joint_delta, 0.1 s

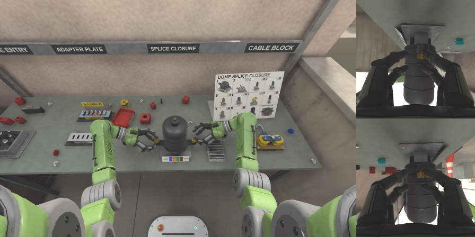R joints 15 8 33 50 104 -130 -141, 527 -102 906, -1 85 -52, -100 -1 0, 32, tips 19 -23 147, 18 25 147, -18 23 147, -18 -24 147. L joints 20 -4 42 53 108 -136 -138, 489 130 907, 1 -85 -53, 100 2 0, 31, tips 19 24 147, 18 -23 146, -18 -24 146, -18 23 147. Torso joints 760. Base. Head 0 52. Camera 109 0 1600, 61 0 -79, 0 -100 0

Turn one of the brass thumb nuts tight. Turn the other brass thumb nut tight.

R466460513541483538508499t500500500i500498500m500500500r500501500 L459507484512470554488499t500499500i500500500m500500501r500500500 B500500500
